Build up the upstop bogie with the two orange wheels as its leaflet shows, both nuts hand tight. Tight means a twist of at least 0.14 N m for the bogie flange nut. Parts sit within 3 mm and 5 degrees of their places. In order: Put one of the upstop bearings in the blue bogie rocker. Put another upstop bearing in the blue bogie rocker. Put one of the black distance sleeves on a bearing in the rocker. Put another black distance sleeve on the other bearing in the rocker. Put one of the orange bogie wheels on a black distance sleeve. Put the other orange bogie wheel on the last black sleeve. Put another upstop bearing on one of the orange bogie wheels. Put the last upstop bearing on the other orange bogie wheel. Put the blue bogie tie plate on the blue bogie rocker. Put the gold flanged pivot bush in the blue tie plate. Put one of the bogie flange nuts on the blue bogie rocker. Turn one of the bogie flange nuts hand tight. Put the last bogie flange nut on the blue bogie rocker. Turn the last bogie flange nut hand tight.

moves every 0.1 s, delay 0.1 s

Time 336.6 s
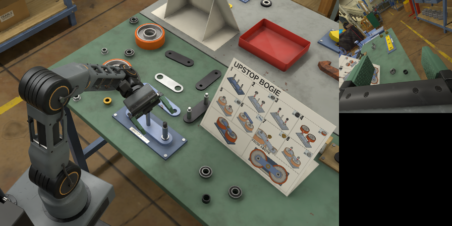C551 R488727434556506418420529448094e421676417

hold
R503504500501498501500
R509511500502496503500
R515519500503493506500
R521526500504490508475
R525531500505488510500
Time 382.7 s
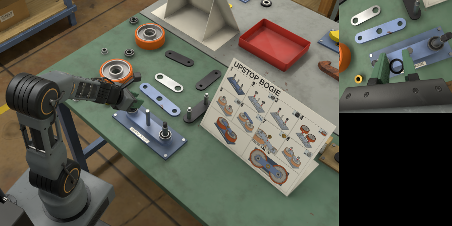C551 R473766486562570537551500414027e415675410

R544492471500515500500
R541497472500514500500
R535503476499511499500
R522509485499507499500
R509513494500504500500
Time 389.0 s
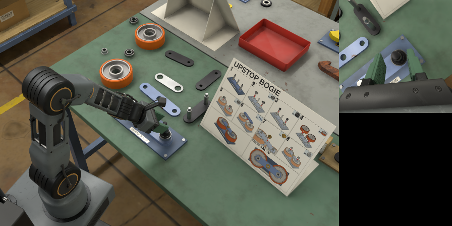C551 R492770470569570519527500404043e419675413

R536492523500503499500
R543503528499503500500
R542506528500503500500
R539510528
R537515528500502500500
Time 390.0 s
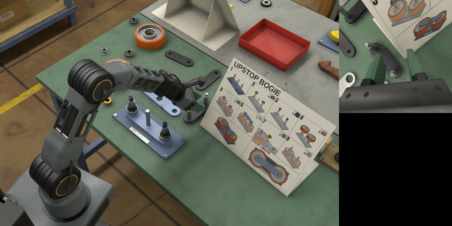C551 R526778495570570514520499402043e445692439

R503501502
hold
hold
hold
B500500504
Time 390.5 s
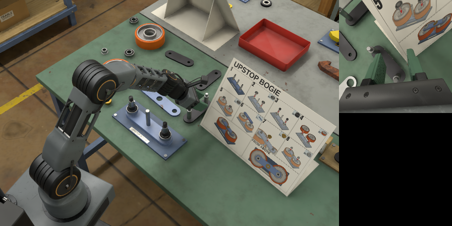C551 R528779496571569514520499402043e446692440

B500500510
B500500518
B500500525
R499500500 B500500531
B500500538
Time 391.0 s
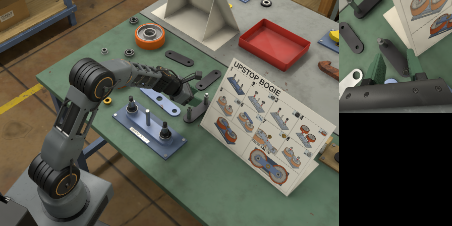C551 R520779505569569519527500404043e442692443

R499500501 B500500544
B500500550
B500500555
B500500560
B500500564
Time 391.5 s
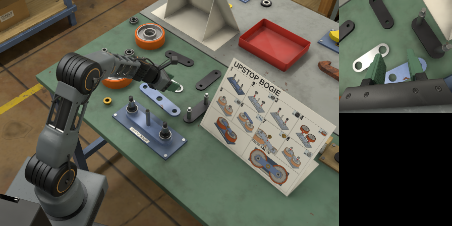C551 R494779526564569532545499411043e431692449

B500500568
B500500572
R499500500 B500500576
B500500578
B500500581
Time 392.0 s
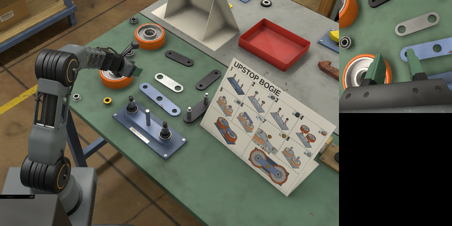C551 R453779545553569549568499427043e414692455

B500500582
B500500584
B500500584
B500500584
B500500581
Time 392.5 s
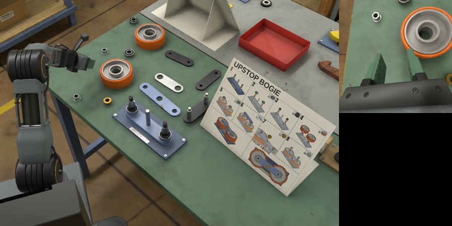C551 R397779553533569564589499455043e393692454

B500500580
B500500578
B500500577
B500500573
B500500569
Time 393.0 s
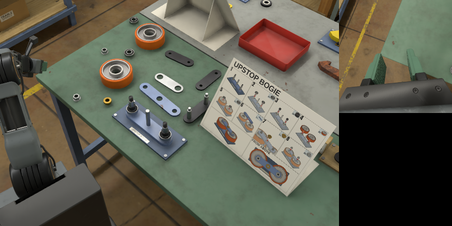C551 R354779545515569571598499480043e375692448

B500500564
B500500558
B500500554
R501500501 B500500548
B500500543
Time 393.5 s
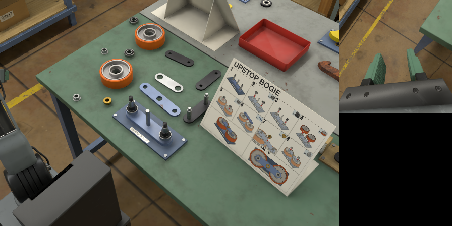C551 R322779531499569572600499502043e363692440

B500500536
B500500529
B500500523
B500500516
R501500501 B500500509
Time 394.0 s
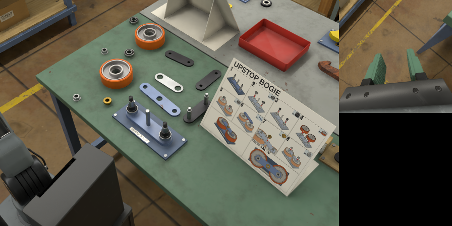C551 R307779521491569572599499513043e358692436

B501500501
B507500493
R500500500 B517500485
B528500476
R500501501 B537499468
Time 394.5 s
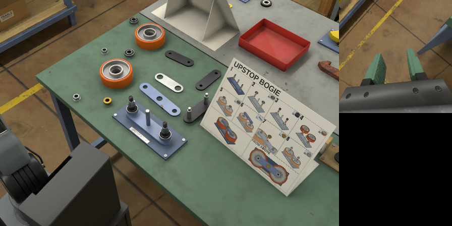C551 R306779531494569572600499508043e354692441

R500501501500501500500 B545498460
B552498455
R500500501 B558497452
B562497449
R501500501 B566497446
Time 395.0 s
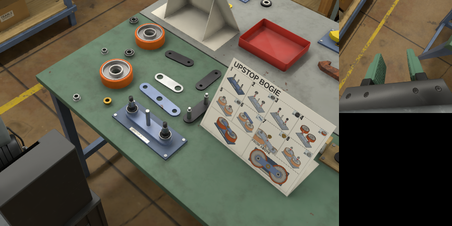C551 R309778561507569572600500491043e340692467

B567497446
B567497444
B563497447
B560497450
B555497455
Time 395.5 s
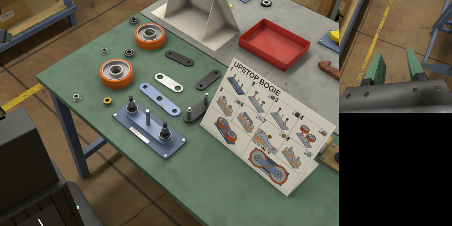C551 R318779600522569569596500470043e329692501

B548498461
B541498468
R500499499 B532499475
B522499482
R499499498 B512499491
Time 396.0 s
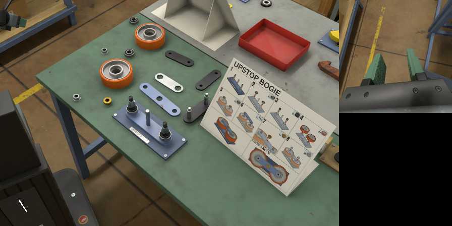C551 R327779621530569566591499459043e326692521

B504499495
B502499490
B505499477
R501501501 B508499463
B509499453
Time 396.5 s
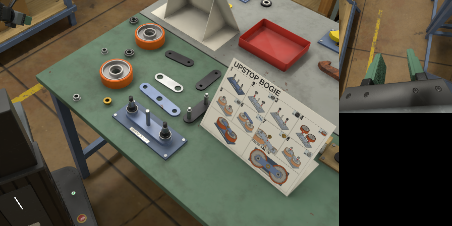C551 R337779624534569564588499453043e329692525

R501500500 B511499445
B513499438
R501500501 B515499432
B515498429
B516498426
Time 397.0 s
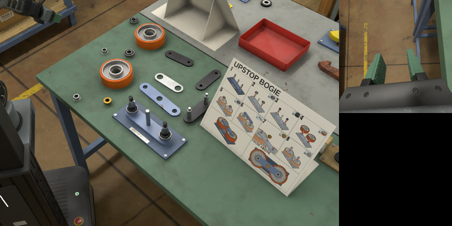C551 R375779627549569553574500433043e343692533

B516498426
B516498429
B514498434
B513499441
B511499448
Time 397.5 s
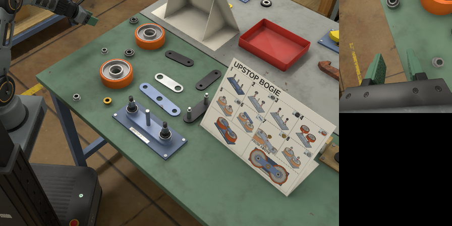C551 R419779620562569537552500415043e360692539

B509499456
B507499466
R499500500 B504499478
B501499490
R498499500
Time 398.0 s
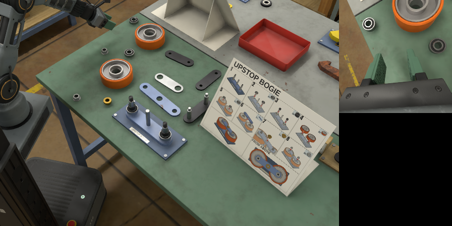C551 R431779615565569532544500410043e367692539

hold
hold
hold
R509499500500501500500 B500500500
R520497500500503500500
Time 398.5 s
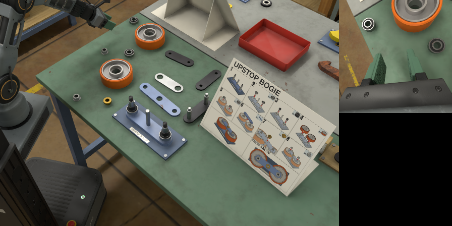C551 R434778615565569531543499410043e368693539

R532496501500505500500
R540494501500505500528
R546493501500506500500
R550492501501506500500
R551493501501506499500
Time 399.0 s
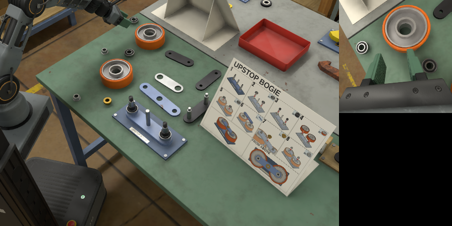C551 R455775615567570524534500406046e378700542

R549495500500506499500
R543503501500505500500
R536512502501503500500
R522516501
R510515501500501499500
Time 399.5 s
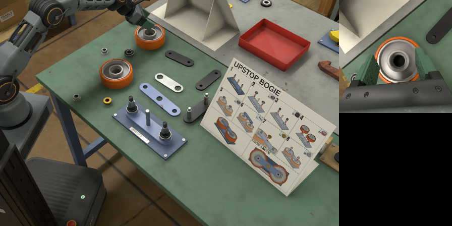C551 R476779616569570520527500404071e389714546

R503509501
hold
hold
hold
R500508501
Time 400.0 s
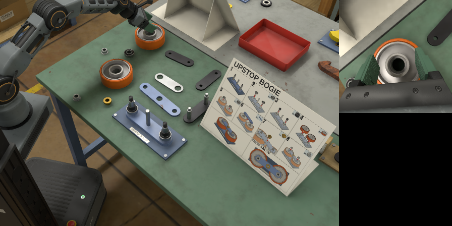C551 R477781616569569519526500404071e390716547

R500515502
R500518502
R500519502
R500517501
R500513500
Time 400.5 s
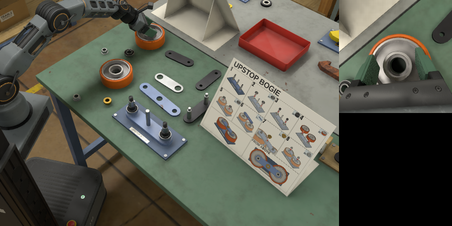C551 R477791617569569519526500404071e391721549

R500506500
R500502500
hold
R500500499500500500478
hold
R500500500
hold
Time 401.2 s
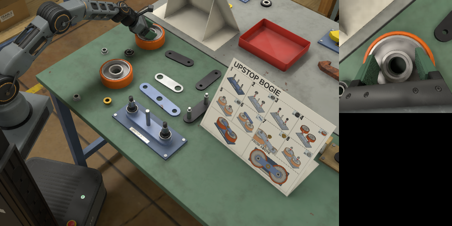C551 R477792617570569519526500404071e391722549

hold
hold
hold
hold
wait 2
R500490499
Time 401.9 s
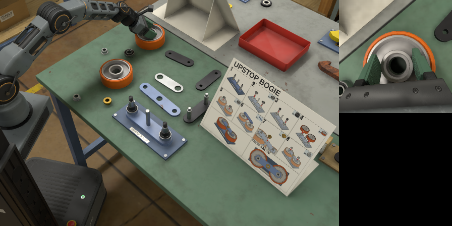C551 R477792617570569519526500404061e391722549

R500480498
R499468491
R496464481501501500500
R494469467500502500500
R493477456500503500500
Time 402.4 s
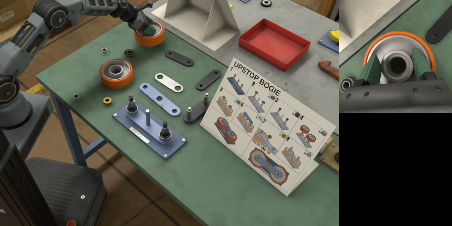C551 R476781611569570518525500403061e388709543

R493483450500504500500
R492484449500505499500
R492485448500505499500
R492485448500505500500
R492485448500505500500
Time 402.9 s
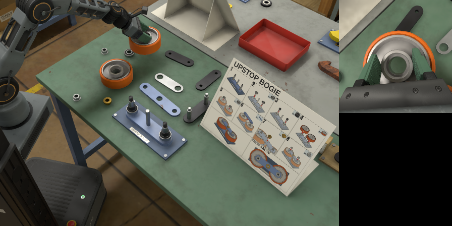C551 R472772580571570512517500401060e382692527

R492485449501505500500
R492485449500506500500
R493485448500507500500
R493485448500507500500
R492484448500507500500
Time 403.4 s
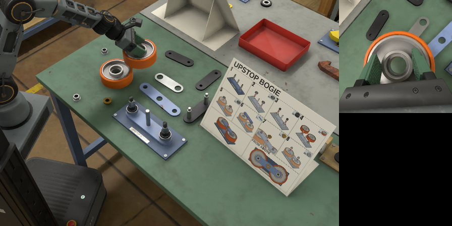C551 R468766552571570504506500400060e373682513

R492484449500508499500
R493485449500509499500
R493486449500509500500
R492485448500509500500
R492485448500509499500
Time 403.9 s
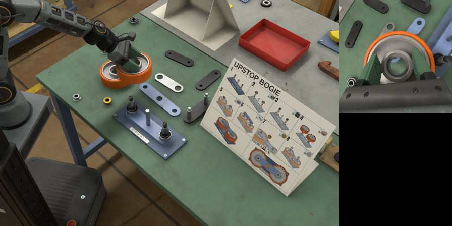C551 R464759524571570493490500401060e362677502

R493486449500510499500
R493491453500510500500
R494497459499508500500
R496505475499505500500
R498509490
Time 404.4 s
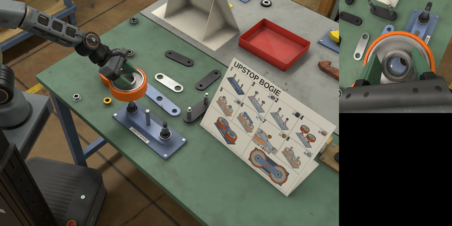C551 R462756501570570482476500403060e357676497

R499506498
R499501500
hold
hold
R504499498
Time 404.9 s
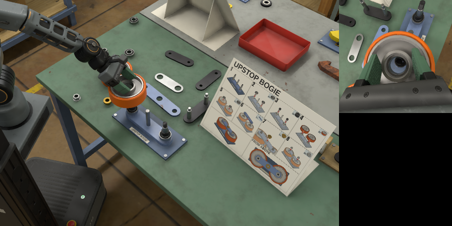C551 R462759500569570482475500403060e358676498

R507501496
R505501498
R501499500
hold
hold
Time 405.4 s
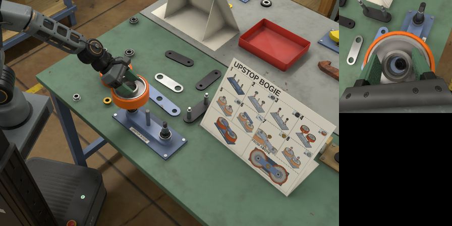C551 R464760499569570482475500403060e360676498

hold
R498500500
R499502500
R499504500
R499504500
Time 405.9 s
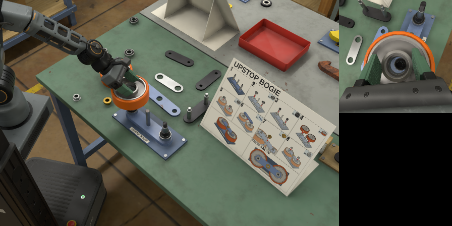C551 R464762499569570482475500403060e361677498

R498503500
R498503500
R498504501
R499504501
R499503500
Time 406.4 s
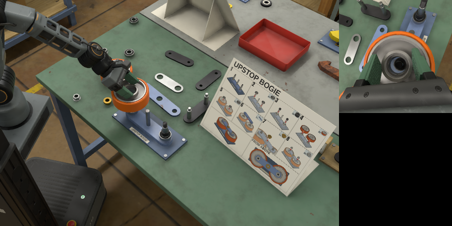C551 R464765500570570482475500403060e363677498

R499503499
R498503500
R498503500
R499503500
R499504500
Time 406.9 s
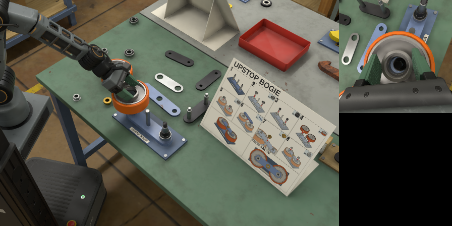C551 R464768499570569482475500403060e365678498

R499504500
R498504500
R498503500
R499503500
R499503500
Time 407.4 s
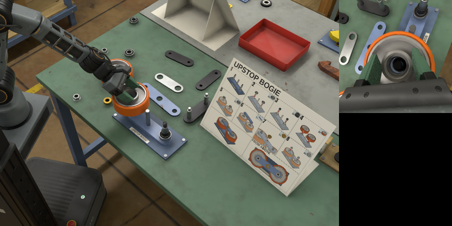C551 R464771499570569482475500403060e367678499

R498504500
R498504500
R499503500
R499503500
R498503500
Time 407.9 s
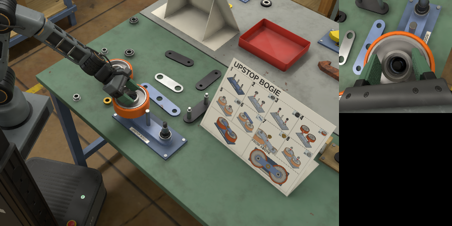C551 R464774499570569482475500403060e370679499

R498504500
R499504500
R499503500
R499503500
R499503499
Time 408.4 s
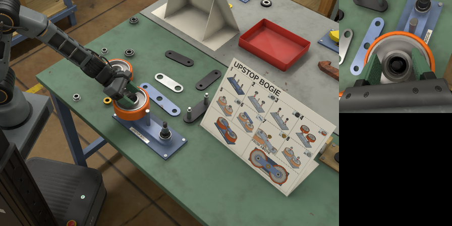C551 R464777500570569482475500403060e372680499

R499503499
R498503500500501500500
R498503500
R499504500500500501500
R499504500
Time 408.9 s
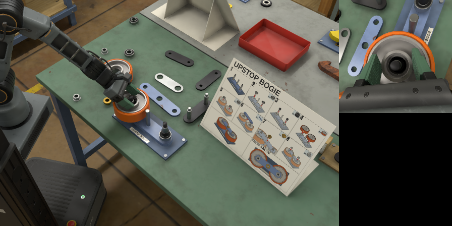C551 R464780499569570482475500403060e374681500

R498503500
R498503500
hold
hold
R499501499500500500511
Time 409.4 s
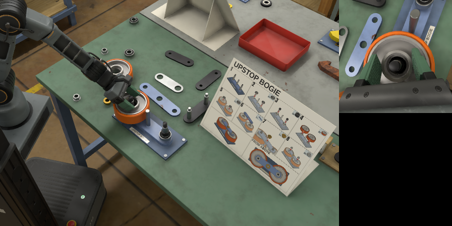C551 R464782500570569482475500403060e376681500

hold
hold
hold
hold
hold
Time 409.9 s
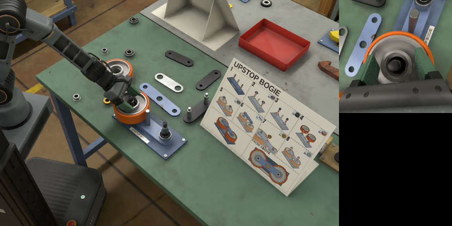C551 R464782499570569482475500403071e376682500

hold
hold
R500491501
R500481502
R497474507500498500500
R495473515500496500500
